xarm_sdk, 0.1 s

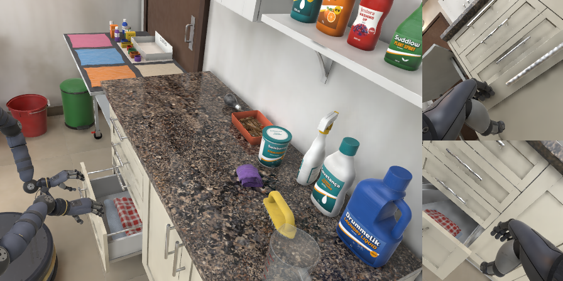R 417 -241 398, 31 4 -95, 94 12 31, 63, tips 15 8 125, 21 86 125, 4 85 126, -12 86 122, -28 88 109. L 435 193 200, 79 -1 -61, -61 1 -79, 62, tips 15 -9 125, 21 -85 126, 4 -86 125, -13 -86 122, -28 -88 109. Base. Camera 269 -1289 1509, 45 69 -56, 87 -47 12
right.set_servo_cartesian([416.8, -241.3, 397.9, 162.0, -0.1, 97.1])
right.set_gripper_position(554)
right.move_thumb(15.0, 7.9, 124.5)
right.move_index(21.1, 85.7, 125.1)
right.move_middle(4.0, 85.2, 125.6)
right.move_ring(-12.3, 85.6, 121.8)
right.move_little(-28.0, 88.1, 109.5)
left.set_servo_cartesian([435.4, 192.8, 200.3, -127.7, 0.2, -91.2])
left.set_gripper_position(550)
left.move_thumb(15.0, -8.5, 124.8)
left.move_index(21.0, -84.9, 125.6)
left.move_middle(4.3, -86.4, 125.3)
left.move_ring(-13.0, -86.1, 121.9)
left.move_little(-27.8, -88.0, 109.3)
base.move(0.0, 0.0, 0.0)

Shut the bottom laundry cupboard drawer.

right.set_servo_cartesian([416.9, -241.3, 397.8, 162.0, -0.1, 97.1])
right.set_gripper_position(551)
right.move_thumb(15.1, 8.3, 124.9)
right.move_index(21.1, 85.7, 125.0)
right.move_middle(4.4, 84.8, 125.2)
right.move_ring(-12.3, 85.4, 121.9)
right.move_little(-27.9, 88.1, 109.5)
left.set_servo_cartesian([466.6, 192.6, 200.9, -127.3, 0.0, -90.9])
left.set_gripper_position(580)
left.move_thumb(15.1, -8.6, 124.9)
left.move_index(21.0, -90.5, 125.5)
left.move_middle(4.1, -87.3, 125.7)
left.move_little(-27.8, -88.2, 109.2)
